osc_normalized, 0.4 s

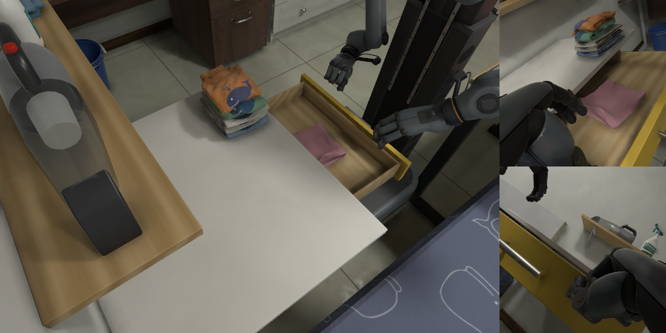R 139 -130 685, 66 24 -71, 67 23 70, 0, tips 38 63 102, 25 42 64, 6 41 65, -13 38 59. L 226 163 800, -2 -24 -97, -86 49 -10, 75, tips 17 -1 124, 28 -92 125, 6 -92 124, -17 -92 121. Base. Camera 879 423 1496, -34 -47 -82, -81 58 0

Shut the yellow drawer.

[0.053, 0.011, -0.176, -0.006, -0.033, -0.037, 1.00, 0.000, 0.000, 0.000, 0.000, 0.000, 0.000, 0.000, 0.000, 0.000, 0.000, 0.000, 0.000, 0.000, 0.000, 0.000, 0.000, 0.000, 0.000, -0.57, 0.000, 0.000, 0.000, 0.000, 0.000, 0.000, 0.000, 0.000, 0.000, 0.000, 0.000, 0.000, 0.000, 0.000, 0.000]
